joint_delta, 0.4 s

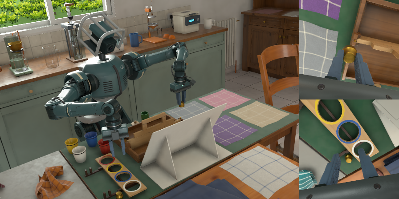R joints 96 52 -88 77 -95 93 -118, 556 -371 152, 12 -8 -99, 60 80 1, 36. L joints 111 37 -104 94 -74 88 -137, 481 162 170, 0 0 -100, -22 -98 0, 22. Torso joints 302. Base. Camera 1496 -1046 901, -66 63 -41, 71 69 -9

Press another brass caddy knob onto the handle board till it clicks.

R462484500361489419232497 L491476501483498494511478 B500500500
